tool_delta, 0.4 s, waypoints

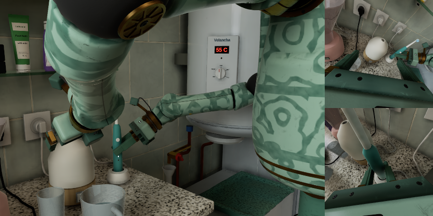R -139 295 882, -78 58 -22, -27 0 96, 28. L -188 181 643, -39 49 78, 78 -27 56, 110. Camera 398, 0 19 98, 100 0 0

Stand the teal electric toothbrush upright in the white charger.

R487501509500500500472 L500500500
